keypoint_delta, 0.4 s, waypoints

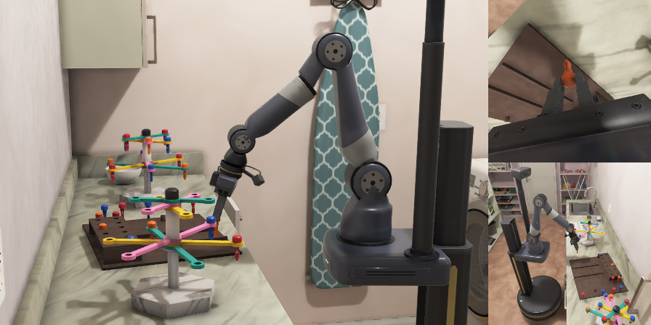R -74 500 1804, -30 95 3, -11 0 -99, 21. Base. Camera 633, 0 19 98, 100 0 0

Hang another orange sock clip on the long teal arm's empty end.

R544422389497500475502500517 B500500500
